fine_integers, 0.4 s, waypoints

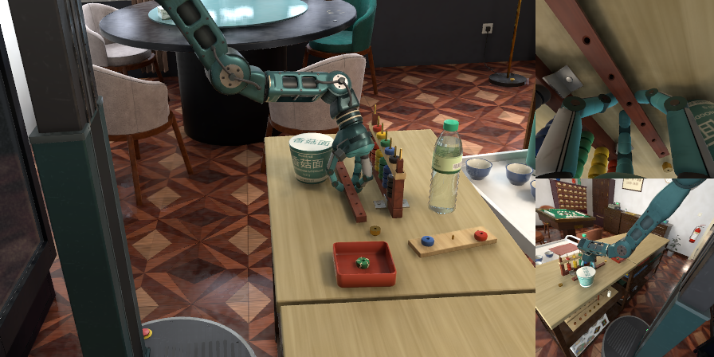R 517 9 821, 0 -1 -100, -48 88 0, 26, tips 0 -20 150, 22 13 152, -17 10 150. Base. Camera 222 -1224 1492, 6 89 -46, 100 -9 -4
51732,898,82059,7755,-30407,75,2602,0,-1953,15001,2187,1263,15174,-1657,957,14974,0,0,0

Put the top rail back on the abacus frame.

52048,920,86479,7770,-30416,73,1023,0,-1359,14781,763,449,14550,-842,506,14636,5,0,5
